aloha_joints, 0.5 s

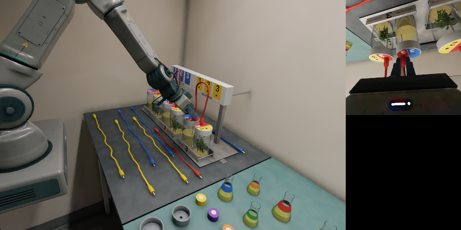R joints -25 33 -32 119 -46 -15 59, 644 -24 165, 68 -6 -73, 10 99 1, 12. Torso joints 596. Base. Camera 231 -598 495, 44 79 -43, 89 -46 6
[-0.435, 0.571, -0.563, 2.071, -0.801, -0.268, 1.029, 0.11, 0.596, 0.000, 0.000, 0.000]

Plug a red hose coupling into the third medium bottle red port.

[-0.366, 0.603, -0.483, 2.038, -0.862, -0.227, 1.076, 0.00, 0.595, 0.000, 0.000, 0.000]
